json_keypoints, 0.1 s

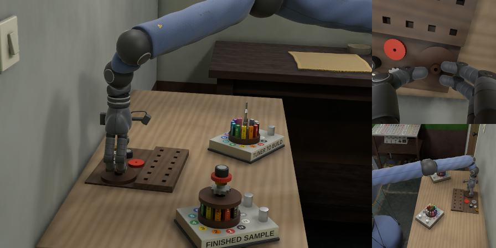R 1000 55 35, 0 0 -100, 3 100 0, 24, tips 0 -24 158, 15 23 160, -15 22 160. Base. Camera 789 1602 718, 2 -94 -33, -100 -3 4
{"arm": {"points": [1000.3, 54.8, 154.8, 999.2, 33.0, 34.8, 1000.7, 76.8, 34.8], "thumb": [0.0, -23.9, 158.3], "index": [15.2, 22.6, 160.2], "middle": [-15.2, 22.3, 159.8]}, "base": [0.0, 0.0, 0.000]}

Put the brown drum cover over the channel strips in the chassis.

{"arm": {"points": [1000.7, 55.3, 143.3, 999.9, 33.5, 23.3, 1001.4, 77.2, 23.3], "index": [15.2, 22.4, 160.1], "middle": [-15.2, 22.4, 159.7]}, "base": [-0.1, -0.1, 0.000]}
